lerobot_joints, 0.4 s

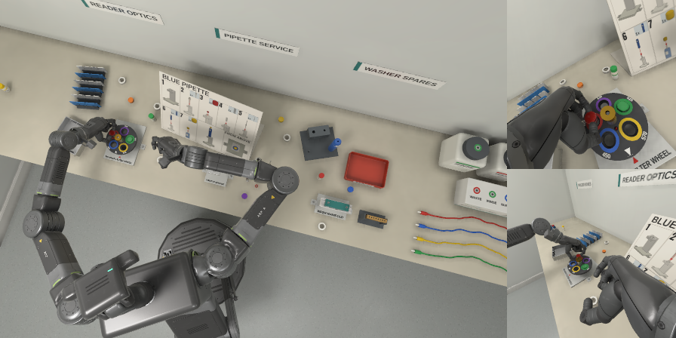R joints 80 59 -72 122 73 -46 73, 461 -88 201, -8 67 -74, 99 13 0, 28, tips 16 17 107, 16 77 108, 6 43 74, -10 40 66, -21 39 59. L joints 78 23 -70 53 91 -56 -11, 656 94 63, -14 -21 -97, -80 60 -2, 11, tips 17 -29 106, 18 -64 109, 6 -45 63, -10 -43 56, -22 -42 51. Torso joints 253. Base. Camera 100 -350 1357, 17 -6 -98, -31 -95 0
{"right_j1.pos": 80.2, "right_j2.pos": 59.2, "right_j3.pos": -72.2, "right_j4.pos": 121.8, "right_j5.pos": 73.1, "right_j6.pos": -46.0, "right_j7.pos": 73.1, "right_grip.pos": 30, "right_thumb_x.pos": 15.9, "right_thumb_y.pos": 16.7, "right_thumb_z.pos": 106.6, "right_index_x.pos": 16.4, "right_index_y.pos": 77.1, "right_index_z.pos": 107.7, "right_middle_x.pos": 6.2, "right_middle_y.pos": 43.3, "right_middle_z.pos": 74.3, "right_ring_x.pos": -9.8, "right_ring_y.pos": 40.5, "right_ring_z.pos": 65.7, "right_little_x.pos": -21.1, "right_little_y.pos": 39.2, "right_little_z.pos": 59.1, "left_j1.pos": 77.5, "left_j2.pos": 22.9, "left_j3.pos": -69.9, "left_j4.pos": 53.4, "left_j5.pos": 91.0, "left_j6.pos": -56.2, "left_j7.pos": -10.9, "left_grip.pos": 11, "left_thumb_x.pos": 17.3, "left_thumb_y.pos": -28.8, "left_thumb_z.pos": 106.4, "left_index_x.pos": 17.8, "left_index_y.pos": -64.2, "left_index_z.pos": 108.6, "left_middle_x.pos": 6.2, "left_middle_y.pos": -44.8, "left_middle_z.pos": 62.9, "left_ring_x.pos": -10.3, "left_ring_y.pos": -43.1, "left_ring_z.pos": 56.2, "left_little_x.pos": -21.9, "left_little_y.pos": -41.9, "left_little_z.pos": 51.2, "t1.pos": 253.3, "forward.pos": 0.0, "left.pos": 0.0, "turn_left.pos": 0.0}

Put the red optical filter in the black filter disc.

{"right_j1.pos": 80.2, "right_j2.pos": 59.2, "right_j3.pos": -72.2, "right_j4.pos": 121.9, "right_j5.pos": 73.0, "right_j6.pos": -46.0, "right_j7.pos": 73.1, "right_grip.pos": 29, "right_thumb_x.pos": 16.2, "right_thumb_y.pos": 16.2, "right_thumb_z.pos": 106.8, "right_index_x.pos": 16.3, "right_index_y.pos": 77.5, "right_index_z.pos": 107.6, "right_middle_x.pos": 6.2, "right_middle_y.pos": 43.2, "right_middle_z.pos": 73.8, "right_ring_x.pos": -9.9, "right_ring_y.pos": 40.8, "right_ring_z.pos": 65.1, "right_little_x.pos": -20.9, "right_little_y.pos": 39.1, "right_little_z.pos": 59.1, "left_j1.pos": 76.1, "left_j2.pos": 22.3, "left_j3.pos": -69.6, "left_j4.pos": 51.9, "left_j5.pos": 90.9, "left_j6.pos": -55.2, "left_j7.pos": -12.5, "left_grip.pos": 0, "left_thumb_x.pos": 17.0, "left_thumb_y.pos": -33.4, "left_thumb_z.pos": 103.6, "left_index_x.pos": 18.9, "left_index_y.pos": -56.8, "left_index_z.pos": 105.8, "left_middle_x.pos": 6.3, "left_middle_y.pos": -44.8, "left_middle_z.pos": 62.8, "left_ring_x.pos": -10.6, "left_ring_y.pos": -42.6, "left_ring_z.pos": 55.7, "left_little_x.pos": -21.6, "left_little_y.pos": -41.9, "left_little_z.pos": 51.3, "t1.pos": 253.3, "forward.pos": 0.0, "left.pos": 0.0, "turn_left.pos": 0.0}
